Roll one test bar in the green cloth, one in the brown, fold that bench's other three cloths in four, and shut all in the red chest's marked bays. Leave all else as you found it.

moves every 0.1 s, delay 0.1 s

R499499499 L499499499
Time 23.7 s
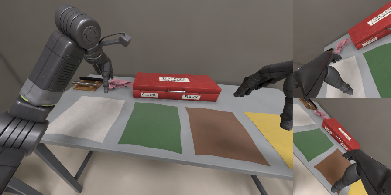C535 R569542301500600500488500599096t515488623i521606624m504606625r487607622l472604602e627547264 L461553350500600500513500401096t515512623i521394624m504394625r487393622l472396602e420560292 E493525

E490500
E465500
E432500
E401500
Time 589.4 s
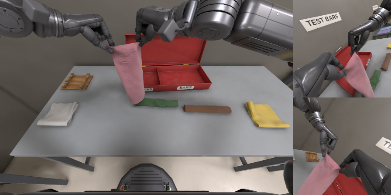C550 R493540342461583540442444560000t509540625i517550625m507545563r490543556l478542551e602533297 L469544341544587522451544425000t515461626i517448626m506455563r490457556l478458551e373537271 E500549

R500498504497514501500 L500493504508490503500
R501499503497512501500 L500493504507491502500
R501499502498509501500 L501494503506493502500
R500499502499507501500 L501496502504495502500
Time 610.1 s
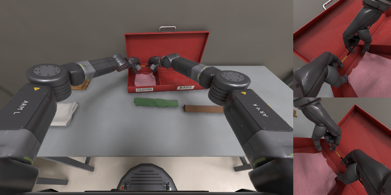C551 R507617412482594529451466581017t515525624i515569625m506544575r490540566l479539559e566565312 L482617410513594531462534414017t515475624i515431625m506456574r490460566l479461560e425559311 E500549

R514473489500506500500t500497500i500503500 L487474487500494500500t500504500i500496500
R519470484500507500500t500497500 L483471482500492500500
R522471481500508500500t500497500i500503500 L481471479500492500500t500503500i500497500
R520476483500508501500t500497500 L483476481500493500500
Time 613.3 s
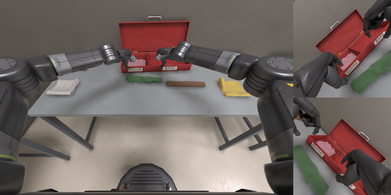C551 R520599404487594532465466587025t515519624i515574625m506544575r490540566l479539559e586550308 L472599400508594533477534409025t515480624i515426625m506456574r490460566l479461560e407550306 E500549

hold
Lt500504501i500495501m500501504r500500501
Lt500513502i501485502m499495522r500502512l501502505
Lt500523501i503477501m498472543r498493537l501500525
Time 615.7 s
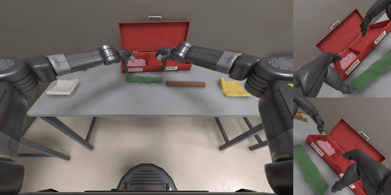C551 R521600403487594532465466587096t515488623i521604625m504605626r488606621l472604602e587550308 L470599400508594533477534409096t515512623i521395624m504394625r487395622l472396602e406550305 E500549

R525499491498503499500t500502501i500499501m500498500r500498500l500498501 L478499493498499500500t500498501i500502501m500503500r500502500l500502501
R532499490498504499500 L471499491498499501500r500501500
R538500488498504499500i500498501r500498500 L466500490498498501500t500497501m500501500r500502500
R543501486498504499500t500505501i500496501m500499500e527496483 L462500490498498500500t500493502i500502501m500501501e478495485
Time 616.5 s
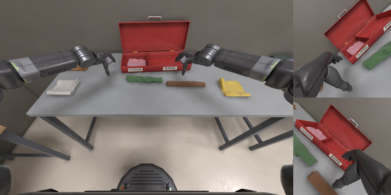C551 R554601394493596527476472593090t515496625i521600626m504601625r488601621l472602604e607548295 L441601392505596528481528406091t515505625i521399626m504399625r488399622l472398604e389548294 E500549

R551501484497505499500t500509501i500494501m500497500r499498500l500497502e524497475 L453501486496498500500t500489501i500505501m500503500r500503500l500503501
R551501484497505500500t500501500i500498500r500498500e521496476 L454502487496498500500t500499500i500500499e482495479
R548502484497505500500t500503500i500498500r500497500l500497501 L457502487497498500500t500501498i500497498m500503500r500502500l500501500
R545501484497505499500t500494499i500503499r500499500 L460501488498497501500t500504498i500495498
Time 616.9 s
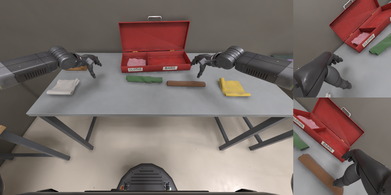C551 R577602387495597524483476595084t515499626i521597626m504598625r487599621l472598606e618548285 L420602387504597523484524404083t515501626i521405627m504402625r488401622l473404607e380547284 E500549

R542503484497504499500t500498500i500501500r500498500 L462503487497497501500i500496498r500501500
R541503485497503500500t500506501i500497501m500497500r500499500 L462504487497498500500m500501500r500501500
R540505485497503500500t500501499i500498500m500498500 L463505486497498499500l499497499
R542507483497503500500t500504500i500498500 L461507485497497499500t500497501i500492498m500501500
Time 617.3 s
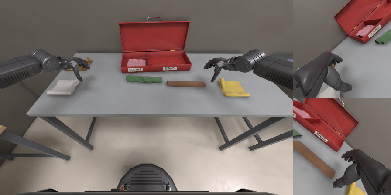C550 R595603380497598520488480597081t515501626i521596626m504596625r487597621l473594607e625549275 L404604381503598520487520403084t515503624i520405627m504403625r488403622l473406607e374548276 E500549

R545509481496504501500t500494499i500504499r500499500l500503499e511502479 L459509483496497499500t500499500r500501500
R546510480496504502500t500499500i500502500m500499500e510501480 L459511482496497499500i501497498e492502484
R545511480497503502500t500507500i500497500m500497500 L460512482497497499500
R545513480497503501500t500501500i500498500m500499500 L459512483497496499500i500504500m500501500
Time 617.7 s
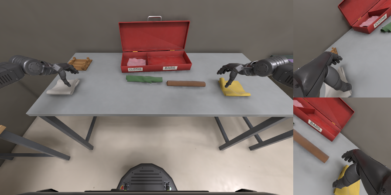C551 R615608372496599515494485599084t515499625i521598626m504596625r487596621l473596606e630550266 L386608374504599514492515401085t515502624i521400626m504404625r488404621l472403606e370550268 E500549

R542515480496503501500t500502500i500499500m500498500r500499500 L461515482496497499500t500498500i500501500r500501500l500501500
R538514483497502502500t500496499i500500499m500501500l500499500 L465514484497497498500t500499500i500504500
R535514484497502502500t500496499i500501499 L469515485497497498500m500501500
R530515486497502501500t500497500i500500499 L473514487497498499500l500501501
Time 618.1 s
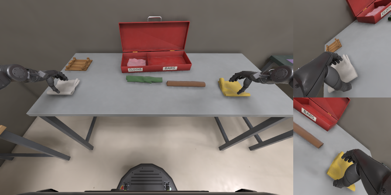C550 R632615364494599510498490599079t515500625i521595626m504594625r487596621l473596606e632553260 L370615367506599510497510401081t515501624i521404625m504405625r488404621l472404606e367552263 E500549

R524515489497502501500t501500500i500499500m500499500l500499501 L478514490497498499500i500501500r500501500l500502501
R516514492497501501500m500499500r500499500l500498501 L485514493l500501501
R510513495498501500500t500501500l500499501 L491514496498499500500l500499500
R504513498498501500500l500501500 L496513498497500500500
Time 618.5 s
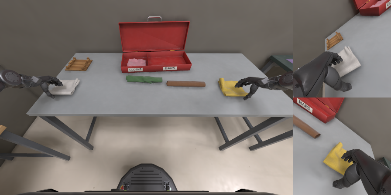C550 R641621360493600506500494600080t515499625i521594625m504594625r487595621l473594607e632555260 L362621363507600506499506400080t515501624i521406625m504405625r488405621l472405607e367555262 E500549

R501513500498500500500 L499513500498500500500
R500514501498500500500 L500514500498500500500
R500513500 L500513500
R499509499499500500500 L500510500499500500500e503499505
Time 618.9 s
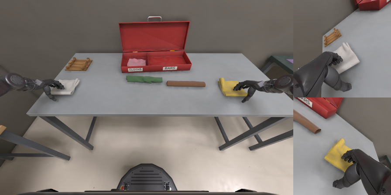C550 R642628360493600503500497600080t515499625i521594625m504594625r487595621l473595607e631557262 L361628363508600503500503400080t516501624i521406625m504405625r488405621l472405607e368557264 E500549

R500506499 L500506499e502497503
Le500501501
Re500498503
Rm500501500 L500500499
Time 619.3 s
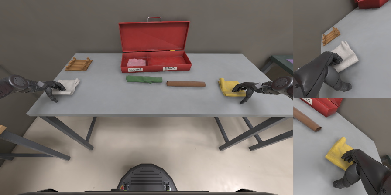C550 R642630360493600502500498600080t515499625i521594625m504594625r487595621l473595607e631558263 L361630363508600502500502400080t516501624i521406625m504405625r488405621l472405607e368557266 E500549

hold
hold
Lm500501501
hold
R500499500
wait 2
R500500500
L500501498
R498500496 L501501494
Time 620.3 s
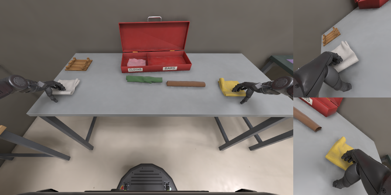C550 R642630360493600502500498600080t515499625i521594625m504594625r487595621l473595607e631558264 L361630363507600502500502400080t516501624i521406625m504406626r488405621l472405607e368557266 E500549

R496500490 L503501489m500501500
R493500483 L506501481499500500500
R490500477 L509501474
R487500473m500498500 L511501470m500503500
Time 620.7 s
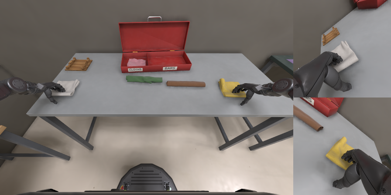C550 R641630356493600502500498600081t515499625i521594625m504596625r487595621l473595607e632557259 L362630358507600503500503400081t516501624i521406625m504404625r488405621l472405607e366556261 E500549

R485500473 L512501469
R485500476 L513501472
R484500480m500498501 L515501477
R482500484 L517501482
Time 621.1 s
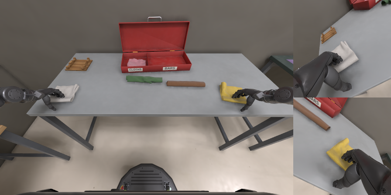C550 R635630346493600503500497600081t515499625i521594625m504595625r487595621l473595607e636555248 L367630347507600503500503400080t515501624i521406625m504405625r488405621l472405607e363555249 E500549

R480500488500500500500 L518501487500500500500
R477501490501500500500 L521501489501500500500m500502501
R474502491502500500500m500499500 L524502491502500499500
R472502492502499500500 L526502491502500499500
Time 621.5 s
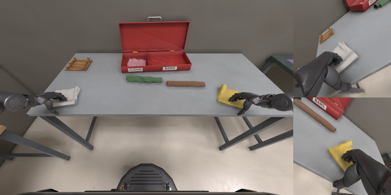C550 R626630340493600504501496600080t515499625i521594625m504594626r487595621l473595607e636554242 L375630340506600504500504400080t515501624i521406625m504406625r488405621l472405607e362554243 E500549

R472502492503499501500 L526503491502500500500
R473502493503500501500 L525503492503500500500
R476503493503500500500 L523503492504500499500t499500500
R477503492505500500500t500503501i500497501m500499500r500494500l500496502 L521504492505501499500m501501500
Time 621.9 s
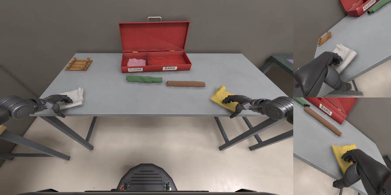C550 R615631337493599509500491600080t515499625i521594625m504594625r487595621l473595607e637554239 L385631337506599509500509400080t515501624i521406625m504406626r488405621l472405607e362554240 E500549

R479504492506500500500t500501500i500499500r500499500l500501500 L520504491505501500500t500499500i500501500m501502500r500501500l500499500
R480505492507500500500t500502500i500498500r500496500l500497501 L519505491507500500500t500499500
R481505492509500500500t500508500i500495500m501497500r500497500l500497501 L519506491509500499500t500498500m500501500r500502500l500501501
R482506491510500500500t500498500i500501500m501500500r500501500l500501499 L517506491510500499500t500499500i500501500m500501500r500501500l500501500
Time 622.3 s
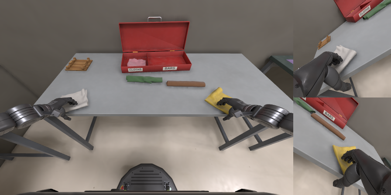C550 R604632333494598520500480598077t515502625i521592625m503594625r488591621l473591609e637554236 L394632333506598520500520402078t515500624i521406625m504407625r488406621l472405607e361554236 E500549

R484506492511500501500t500504500i500497500m500497500r500497500l499500500 L515506491510500500500t500499500r500501500
R486506492511500501500t500497499i500502500m500499500r500503500l499505498 L513506492511500500500i500501500
R489506493512500500500t500497499i500499500m500498500r500500501l499503499 L511507492512500499500t500497500i500503500m500503500r500503500l499499500
R492506493514500500500t500498500m500499500r500499500l500502499 L509506492514501499500t500496500i500502500m500501500r500505500l499501501
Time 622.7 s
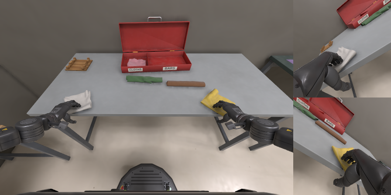C550 R598634330494594534500466594072t515505625i521590626m504593625r488590621l473589609e637555235 L400634330506594534500534406077t515499624i521407625m504406625r488407621l473409609e361555235 E500549

R494506492516500500500t500508500i500495500m500497500r500495500l500498500 L507506492516501499500t500488501i500506501m500504500r500505500l500502501
R496506492517500500500t500504500i500497500m500496500r500498500l500501500 L506506492517500499500t500497500i500504500m500504500r500502500l500501500
R496506493517499500500t500509500i500495500r500497500l499500499 L505505492517500499500t500493500i500504500m500502500r500503500l500502500
R497505495514499500500t500499500i500499500l499503499 L504504493515501500500t501482498i500511500m500505500r500504500l500502500
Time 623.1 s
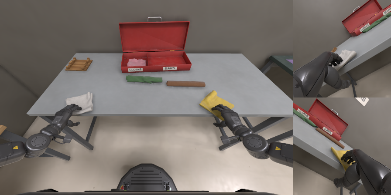C550 R595636327494583555500445583067t515507625i521588626m504590625r488587622l473586610e637556238 L403636327506583555500555417065t515491625i521411626m504409625r488412621l473411609e362557238 E500549

R497503496511500500500t500503500i500499500m500499500r500497500l499499499 L504503496511501500500t500501500i500502500r500502500l500499499
R499501498506500500500t501515499i500491500m500494500r500496500l499499499 L502502498506500499500l499498499
Rt500499500i500500499m500499500r500499500l499503499 Ll499496499
Rt500495500i500501500m500499500r500502500l500501499 L500500501500500500500
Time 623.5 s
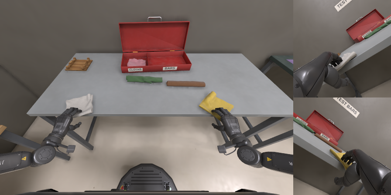C550 R594637325493573568500432573058t515513625i521585626m504587625r488584622l473583611e636560242 L404637325507573568500568427058t515488625i521415625m504414625r488415621l473416611e362560242 E500549

Rl499506498 Lm500501500
Rm500499500 Ll499497499
Rl499506498 L500500501m500502500l499497499
R500500502 L500501502
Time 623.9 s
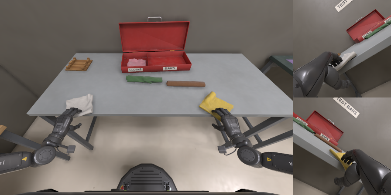C550 R594637325493573568500432573063t515508625i521586626m504586625r488586622l473584611e636560242 L404637325507573568500568427063t515491625i521414625m504414625r488415621l473414610e362560242 E500549

R500501503l500500499 Ll500497499
L500501502
Rl499505498
Rl499506498 Li500501500
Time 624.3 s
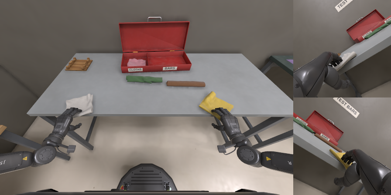C550 R594637325493573568500432573063t515508625i521586626m504586625r488586622l474583611e636560243 L404637326507573568500569427062t515491625i521414625m504414625r488415621l473414610e362560243 E500549

Ri500499500
hold
R502500501l500500499 L499501501
R505500501l499504499 L498501501
R510500501 L495501501
R515500501 L492501501m500502500
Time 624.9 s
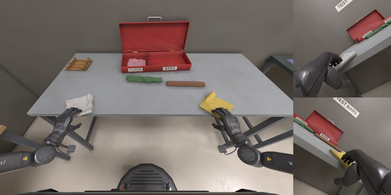C550 R595637325493573568500432573063t515508625i521585626m504586625r488586622l474582611e636560242 L404637326507573568500569427062t515491625i521415625m504414625r488415621l473414610e362560243 E500549

R518500501l500501499 L490501501
R519500501l500501499 L489501501
R519500501i500499499l500501500 L489501501
R518500501l499505499 L490501501
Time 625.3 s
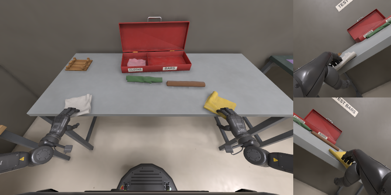C550 R602637325493573568500432573063t515508625i521585626m504586625r488586622l474583611e637558239 L400637326507572568500569427062t515491625i521415625m504414625r488415621l473413610e362559241 E500549

R514501501m501499500 L492501501
R510500501l499502499 L494501501
R505500501i500500501 Lm500503501
Ri500501501m500498500l500501499
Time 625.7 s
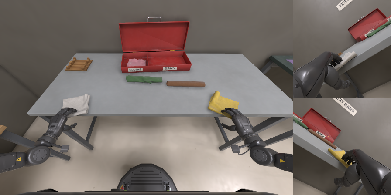C550 R609637325493573568500432573062t515508625i521585625m505586625r488586622l473587610e637557237 L397637326507573568500569427062t515491625i521415625m504414625r488415621l473413610e362558240 E500549

Rm499498500l500501500
Lm499503500
Rt500499500i500501500m499499500r500501500l500501500 Lt500501500i499500500m499502500r500498500
R499498502500503500500 L500500501499499500500m499502499
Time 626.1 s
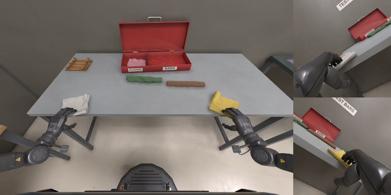C550 R609637326493573568500432573063t515508625i521586626m504586625r488586622l473588609e637557237 L396637326507572569500569427062t515491625i521415625m504414626r488415621l473413610e362558240 E500549

R497497504500507500500t500498500i500501500m500501500r500502500l500501500 L500499502499496500500i500499500m500501499l499497499
R495496506500510500500i500501500m500501500r500501500l500501500 L500497503500494500500t500502500i500498500m500500499
R493495507500512500500i500501500m500502500r500501500 L501497503500492500500
R492496508500514500500i500501500m500502500 L502498503500491500500m500498500r500499500l500497499
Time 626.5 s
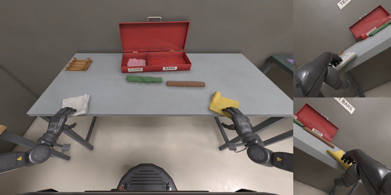C550 R608636327499573569507432573065t515507625i521587626m504586625r488588622l472590609e637557238 L396637326504573569503569427063t515492625i521414625m504415625r488413621l473413610e362559240 E500549

R493499510500514500500t500499500i500501500m500502500r500501500l500501500 L501500504500491500500t500501500i501499500m500497500l500496499
R494502510500513500500 L501502505500491500500t500501500r500498500
R496504508500511500500 L501503505500493500500
R497505505499506500500 L501503503499496500500
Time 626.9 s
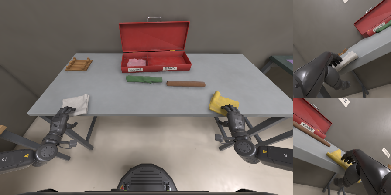C550 R606636330513573568521431570067t515506625i521588626m504588625r488588622l472590609e636561246 L397637327495573569513569428067t515494625i521412625m504412625r488412621l473410609e363561244 E500549

R499505502m500499500 L501503500499498500500m500501501r500501500
R500503498500501499500t500502500i500499500r500495500l500496500 L500502498l500501500
R500501496t500499500i500500499r500499500l500496500 L500502498501500500500i500501500
R499500495501500500500t500501500i500499500r500497500l500499500 L500501498t500497500i499502500m500502500r500505500l500505500
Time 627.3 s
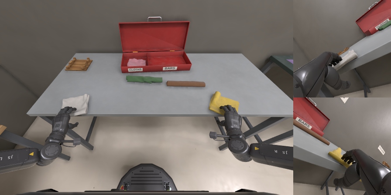C550 R606638331517573566525432569067t515506625i521588626m504588625r488587622l473588610e635564249 L397638327492573568516568429068t515494625i521411625m504411626r488412621l473410609e363562246 E500549

R499500493t500508500i500495500m500497500r500496500l499500499 L501501497501500500500t500501500i500501500m500501500r500501500l500503500
R500500492502500500500t500502499i500498500m500498500r500501500l499506498 L501501497t500498500i500502500r500503500
R500500493502500499500t500504500i500495500m500498500r500496500l499501498 L501500498501500500500t501490499i500507500m500504499r500503500l500501500
R500500494t500498500i500500501r500501500l499506498 L501500498t500498500i500503500m500503500r500501500l500498500
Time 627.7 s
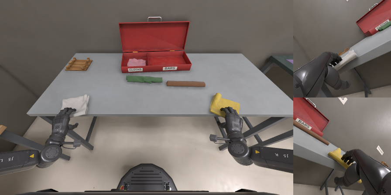C550 R605638328517571568525430567061t515511625i521585625m504587625r488585622l473582611e635564248 L397638326492572569516570430068t515494625i521412625m504410626r488413621l473414609e363562246 E500549

R499500496t500498500i500500501m500498500 L501501499501500500500t500494500i500505500m500503500r500504500l500502500
Ri500501500 L501501499t500504500i500501500m500503500r500499500l500498500
R500500500 Lt500503500
Ri500499499m500498500 Lr499498500l500498500
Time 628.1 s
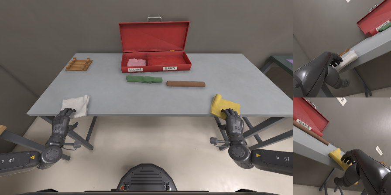C550 R605638326518571569524429566063t515509624i521586626m504586625r487586622l472588609e635564248 L397638326491570571516571432059t515488625i521415625m504413625r488416621l473414609e363563246 E500549

Lm501503500
Lm501504500
hold
R500500501501500500500t500501500i500499500r500495500l500495500 L500500501500500500500t500496500i500505500m500506500r500504500l500504500
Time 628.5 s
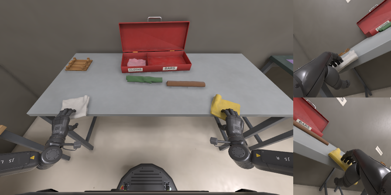C550 R605638325518571569524429566063t515508624i521585625m504586625r487586622l472588609e635564248 L397638325491570571516571432063t515491625i521414625m504413625r487414621l473412609e363563246 E500549

R501500502502500499500t500506500i500496500r500494500l500493500 L500500502502500501500m500505500
R501499503504500498500t500502500i500497500m500498500r500499500l500498500 L500500503503500501500t500496500i500505500m500505500r501505500l500505500
R501498504505500498500t500505500i500494500m500495500r500495500l500497500 L499500504505500501500t500496500i500505500m500505500r500505500l500505500
R501497504505500498500t500504500i500495500m500490500r500495500l500495500 L499498505505501501500t500496500i500505500m500510500r500505500l500505500
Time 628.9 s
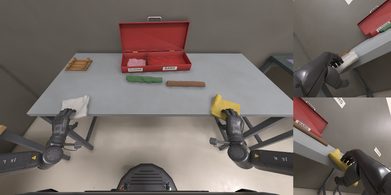C550 R606637326519567572523426563057t515512624i521582625m504584625r488582622l472583609e635565249 L397637326490567573515574434055t515487625i521418625m504417626r487418621l473418609e363564247 E500549

R501497504504500499500t500504500i500495500m500490500r500495500 L499497505504501501500t500496500i500505500m500505500r500505500l500505500
R501496504t500508500i500492500m500489500r500495500l500495500 L499496505t500492500i500509500m500508500r500505500l500505500
R501495504t500510500i500496500m500495500r500495500l500495500 L499496504500500500500t500491500i500505500r500505500l500505500
R501494503498500501500t500511500i500492500m500494500r500490500l500494500 L499494504498500499500t500489500i500508500m500510500r500509500l500505500
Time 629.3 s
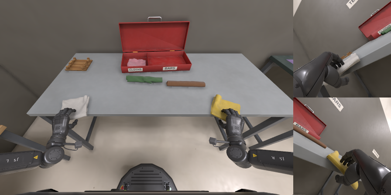C550 R606635328520564575522423560037t515521624i521573625m504571626r488574622l472575609e634565249 L397636328490564577514577438037t515479625i521427625m504427626r487426622l472425609e364564248 E500549

R501494503496500501500t500509500m500494500r500495500l500495500 L499494503496500499500t500496500i500505500m500506500r500505500l500505500
R501493503496500501500t500504500i500492500m500494500r500494500l500495500 L500493502496500499500t500496500i500506500m500506500r500505500l500505500
R500493501497500501500t500504500i500496501m500494500r500494500l500495500 L500493501497500499500t500496500i500505500m500506500r500505500l500505500
R499493500498500501500t500504500i500496500m500494500l500495500 L500493501498500500500t500495500i500505500m500506500r500505500l500505500
